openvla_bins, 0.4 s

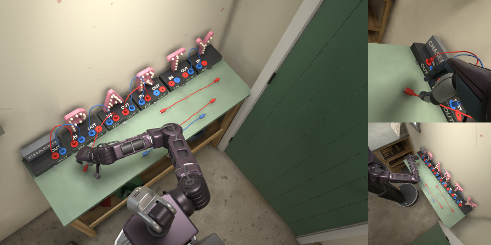R -411 168 1341, -18 41 89, -93 -37 -2, 22, tips 13 22 105, 20 57 106, 5 57 106, -8 34 55, -18 33 49. Base. Camera 2285, 11 -41 -90

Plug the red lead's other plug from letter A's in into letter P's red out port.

119 137 160 126 125 124 70 128 128 128 128 128 128 128 128 128 128 128 128 128 128 128 128 128 128
